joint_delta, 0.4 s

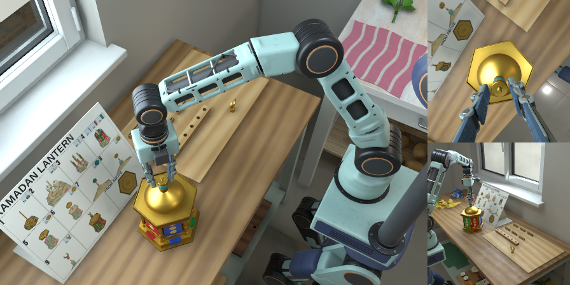R joints -16 30 25 83 -13 69 -98, 480 298 258, 0 0 -100, -63 -78 0, 37. Torso joints 343. Base. Camera 70 757 1242, 29 -51 -81, -87 -50 1

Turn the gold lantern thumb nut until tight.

R507502511500494502448463 B500500500
